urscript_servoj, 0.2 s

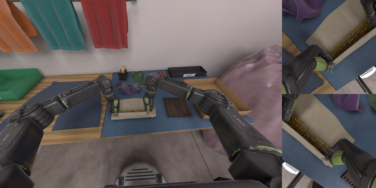R joints 70 22 -78 77 78 -90 45, 458 -64 813, -67 -3 -74, 72 17 -67, 0, tips 14 40 125, 21 51 126, 4 49 126, -13 47 122, -28 49 109. L joints 68 34 -76 85 80 -90 46, 447 139 813, -68 -3 -73, -73 10 68, 0, tips 16 -40 125, 24 -52 126, 4 -49 126, -12 -47 122, -28 -49 109. Torso joints 374. Base. Head -3 46. Camera 104 -3 1344, 69 -4 -72, -5 -100 0
servoj([1.2220, 0.3767, -1.3621, 1.3526, 1.3678, -1.5651, 0.7871]) # right
rq_move(255) # right
set_thumb([0.014, 0.040, 0.125]) # right
set_index([0.021, 0.051, 0.126]) # right
set_middle([0.004, 0.049, 0.126]) # right
set_ring([-0.013, 0.047, 0.122]) # right
set_little([-0.028, 0.049, 0.109]) # right
servoj([1.1871, 0.5936, -1.3290, 1.4900, 1.3913, -1.5629, 0.8000]) # left
rq_move(255) # left
set_thumb([0.016, -0.040, 0.125]) # left
set_index([0.024, -0.052, 0.126]) # left
set_middle([0.004, -0.049, 0.126]) # left
set_ring([-0.012, -0.047, 0.122]) # left
set_little([-0.028, -0.049, 0.109]) # left
set_torso([0.374])
set_base([0.000, 0.000, 0.0000])
set_head([-0.0507, 0.8051])

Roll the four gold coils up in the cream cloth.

servoj([1.2282, 0.3470, -1.3614, 1.2837, 1.3837, -1.5830, 0.7518]) # right
rq_move(254) # right
set_thumb([0.017, 0.062, 0.116]) # right
set_index([0.020, 0.036, 0.120]) # right
set_middle([0.005, 0.044, 0.123]) # right
servoj([1.1931, 0.5722, -1.3274, 1.4395, 1.4042, -1.5751, 0.7727]) # left
set_thumb([0.017, -0.063, 0.116]) # left
set_index([0.020, -0.038, 0.120]) # left
set_middle([0.005, -0.043, 0.122]) # left
set_little([-0.028, -0.050, 0.109]) # left
set_base([0.000, 0.000, 0.0002])
